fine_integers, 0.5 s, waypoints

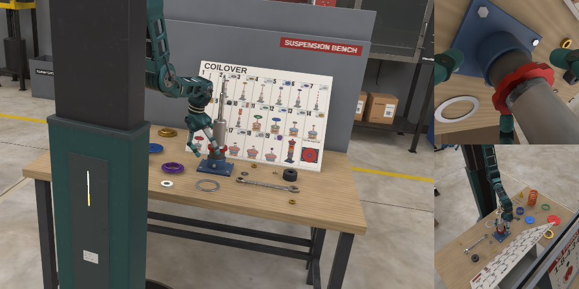R 425 -136 83, 10 -49 -87, 16 -85 50, 101, tips 0 -58 153, 51 29 153, -51 29 153. Base. Camera -982 -560 692, 89 26 -37, 31 -95 9
42472,-13557,8267,26095,2502,689,10076,0,-5840,15271,5095,2942,15279,-5093,2940,15271,0,0,0

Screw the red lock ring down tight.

40827,-15076,8227,22100,15156,4084,10029,0,-5793,15268,5129,2973,15276,-5075,2915,15270,-4,0,0
